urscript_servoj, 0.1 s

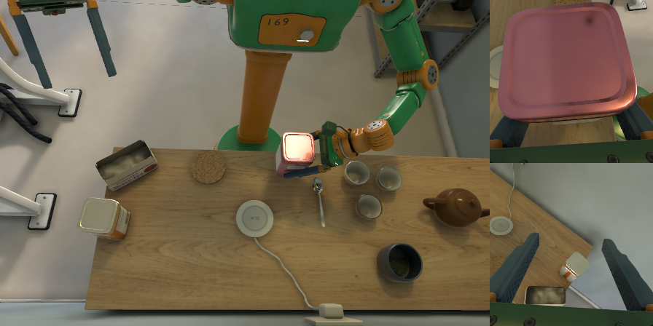R joints -31 80 92 101 -73 95 -26, 340 -357 418, 79 28 -55, 48 -85 24, 80. L joints 30 43 -45 103 -92 66 -55, 332 30 89, -1 -73 -69, -100 1 1, 73. Torso joints 823. Camera 642 -131 819, -38 6 -92, 0 100 7
servoj([-0.5368, 1.3919, 1.6051, 1.7661, -1.2746, 1.6652, -0.4477]) # right
rq_move(0) # right
servoj([0.5312, 0.7461, -0.7874, 1.8048, -1.6051, 1.1448, -0.9646]) # left
rq_move(21) # left
set_torso([0.823])

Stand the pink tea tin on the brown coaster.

servoj([-0.5371, 1.3914, 1.6044, 1.7638, -1.2749, 1.6651, -0.4504]) # right
servoj([0.5468, 0.7028, -0.8110, 1.8033, -1.6373, 1.1393, -0.9339]) # left
rq_move(52) # left
